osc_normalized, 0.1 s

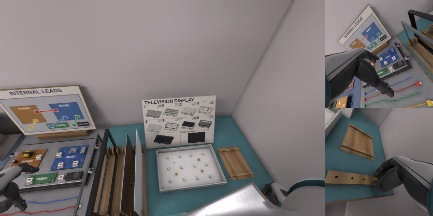R 69 -527 31, 1 0 -100, 69 -72 0, 16, tips 16 32 124, 24 64 125, 6 64 125. L 375 347 246, 0 0 -100, -100 0 0, 96, tips 15 12 123, 21 -106 124, 4 -106 125. Base. Head -20 45. Camera 96 -28 751, 67 -25 -70, -35 -94 0

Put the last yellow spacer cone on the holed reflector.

[0.001, 0.000, -0.003, 0.000, 0.000, 0.000, 0.71, 0.000, 0.000, 0.000, 0.000, 0.000, 0.000, 0.000, 0.000, 0.000, 0.000, 0.000, 0.000, 0.000, 0.000, 0.000, -1.00, 0.000, 0.000, 0.000, 0.000, 0.000, 0.000, 0.000, 0.000, 0.000, 0.000, 0.000, 0.000, 0.000, 0.000]
